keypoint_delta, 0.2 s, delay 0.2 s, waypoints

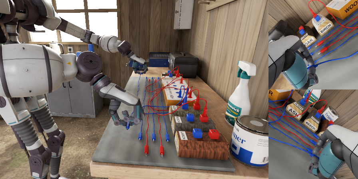R -23 320 504, 6 99 -12, 99 -7 -11, 0, tips 24 45 133, 27 72 135, 9 54 88. L 54 321 1291, 10 99 10, -99 9 10, 0, tips 24 -45 132, 27 -71 135, 8 -54 88. Base. Camera 377, 0 33 94, 100 0 0

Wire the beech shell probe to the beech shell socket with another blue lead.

R507450470530498550528495544t500503499i501498499m500500499 L504453476519500446527494453t501494498i501507497m500500498 B500500500
